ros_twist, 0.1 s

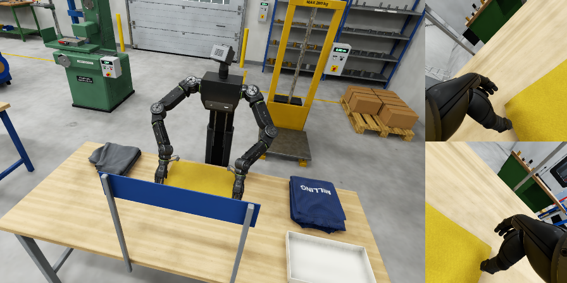R 626 -227 63, -7 0 -100, 100 -1 -7, 62, tips 12 2 104, 18 76 105, 4 77 105, -11 77 103, -24 78 91. L 626 216 63, -6 0 -100, -100 0 6, 62, tips 12 -2 104, 18 -76 105, 4 -76 105, -10 -77 102, -22 -76 91. Base. Camera 1616 210 1155, -80 -13 -58, -20 98 7

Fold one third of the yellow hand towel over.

right_twist: {linear: {x: 0.001, y: -0.002, z: 0.018}, angular: {x: 0.00, y: 0.00, z: 0.00}}
right_gripper: {position: 0.062}
right_thumb: {thumb_x: 0.000, thumb_y: 0.000, thumb_z: 0.000}
right_index: {index_x: 0.000, index_y: 0.000, index_z: 0.000}
right_middle: {middle_x: 0.000, middle_y: 0.000, middle_z: 0.000}
right_ring: {ring_x: 0.000, ring_y: 0.000, ring_z: 0.000}
right_little: {little_x: 0.000, little_y: 0.000, little_z: 0.000}
left_twist: {linear: {x: 0.001, y: -0.004, z: 0.019}, angular: {x: 0.00, y: 0.00, z: 0.00}}
left_gripper: {position: 0.062}
left_thumb: {thumb_x: 0.000, thumb_y: 0.000, thumb_z: 0.000}
left_index: {index_x: 0.000, index_y: 0.000, index_z: 0.000}
left_middle: {middle_x: 0.000, middle_y: 0.000, middle_z: 0.000}
left_ring: {ring_x: 0.000, ring_y: 0.000, ring_z: 0.000}
left_little: {little_x: 0.000, little_y: 0.000, little_z: 0.000}
cmd_vel: {linear: {x: 0.000, y: 0.000}, angular: {z: 0.00}}
